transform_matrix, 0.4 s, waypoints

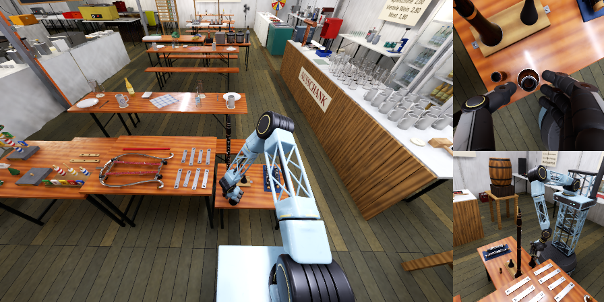R 628 164 126, 29 -15 -95, -49 -87 0, 47, tips 0 -36 176, 30 34 178, 0 34 178, -30 34 178. Base. Camera 21 205 1210, 70 1 -71, 1 -100 0
matrix: 0.826 -0.487 0.285 0.628 -0.461 -0.874 -0.155 0.164 0.325 -0.004 -0.946 0.126; gripper: 0.047; thumb: 0.000 -0.036 0.176; index: 0.030 0.034 0.178; middle: 0.000 0.034 0.178; ring: -0.030 0.034 0.178
base: 0.000 0.000 0.000

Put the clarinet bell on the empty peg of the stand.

matrix: 0.827 -0.483 0.289 0.635 -0.459 -0.876 -0.149 0.160 0.325 -0.009 -0.946 0.100; gripper: 0.046; thumb: 0.000 -0.036 0.175
base: -0.001 0.000 0.000
